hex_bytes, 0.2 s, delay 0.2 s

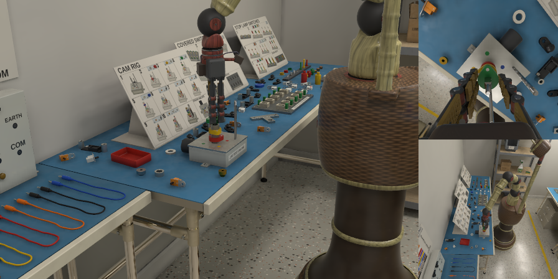R 6 467 1451, 1 100 1, -26 0 96, 38. Base. Camera 615, -1 35 93, 100 2 0

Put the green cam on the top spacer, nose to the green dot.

7F7809809800800800C7D800800800
